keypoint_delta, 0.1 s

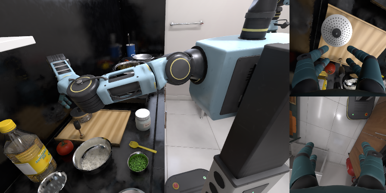R 649 197 791, 0 100 0, -98 0 -22, 112, tips 19 -66 131, 19 66 131, -19 66 131, -19 -66 131. L -389 387 571, 0 100 1, 97 -1 22, 44, tips 19 30 131, 19 -30 131, -19 -30 131, -19 31 131. Base. Camera 535, -3 54 84, 100 5 0

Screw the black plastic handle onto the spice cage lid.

R500500500500501501500501501 L513499476488500531514500466t500500500m500500500r500499500 B500500500
